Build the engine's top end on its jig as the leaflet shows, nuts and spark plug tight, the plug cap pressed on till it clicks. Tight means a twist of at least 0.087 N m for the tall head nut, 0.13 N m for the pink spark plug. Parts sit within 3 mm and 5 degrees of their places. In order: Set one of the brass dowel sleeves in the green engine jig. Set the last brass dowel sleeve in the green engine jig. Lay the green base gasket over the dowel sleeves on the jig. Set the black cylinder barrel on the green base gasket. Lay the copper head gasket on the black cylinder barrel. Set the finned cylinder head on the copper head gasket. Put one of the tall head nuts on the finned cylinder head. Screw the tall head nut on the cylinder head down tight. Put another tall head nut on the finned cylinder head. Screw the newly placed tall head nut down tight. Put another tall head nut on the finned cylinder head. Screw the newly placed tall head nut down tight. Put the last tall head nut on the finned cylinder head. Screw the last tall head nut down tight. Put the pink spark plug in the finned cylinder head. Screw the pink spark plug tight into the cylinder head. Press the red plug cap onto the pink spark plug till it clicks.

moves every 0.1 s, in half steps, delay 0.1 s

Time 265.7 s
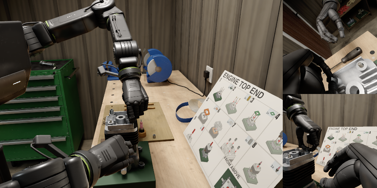C521 R480572347495563578586464535011t513527605i518551605m503551605r490552602l477553592e395555273 L489569377501600502489498599001t515472590i516454592m506463554r491466549l482466544e462501465

L496498501497630504500e526598460
L494498501497642504500
L493498503495636505500e523542405
L495498503495596503500
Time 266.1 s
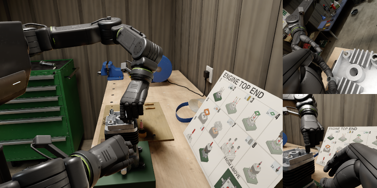C521 R480572347495562578586464535011t513527605i518551605m503551605r490552602l477553592e395555273 L488569376501600501560498580001t515472590i517454593m506462553r492465548l482465543e467515456

L495498503497552504500r500499499
L497498504
hold
hold
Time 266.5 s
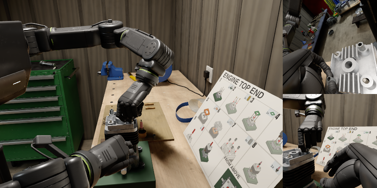C521 R480572347495562578586464535011t513527605i518551605m503551605r490552602l477553592e395555273 L488569376499600500577500564001t515472590i517454593m506462553r492465547l482465543e468515451

Li501509494r500499500
L499498504500496500500t500497499i500504498
L499498504500492500500t500501500i499500500r500501500
L499498504500474498500i500499500r500501500
